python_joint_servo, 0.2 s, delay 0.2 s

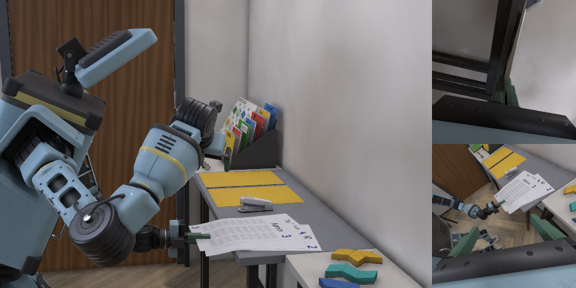R joints 75 63 -18 117 -67 85 -15, 435 -250 329, 19 73 -65, 93 -35 -14, 110. L joints 33 19 -57 100 -72 -55 0, 498 73 -8, 100 -4 -4, 4 0 100, 2. Torso joints 423. Base. Camera 243 -1467 641, 18 96 -21, 98 -18 1
right.servo_j([1.302, 1.094, -0.310, 2.045, -1.161, 1.485, -0.261])
right.gripper.move(0.110)
left.servo_j([0.569, 0.326, -1.002, 1.750, -1.249, -0.966, 0.001])
left.gripper.move(0.002)
torso.move(0.423)
base.move(0.000, 0.000, 0.000)

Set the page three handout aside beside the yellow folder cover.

left.servo_j([0.569, 0.327, -0.998, 1.763, -1.227, -0.966, -0.021])
left.gripper.move(0.004)
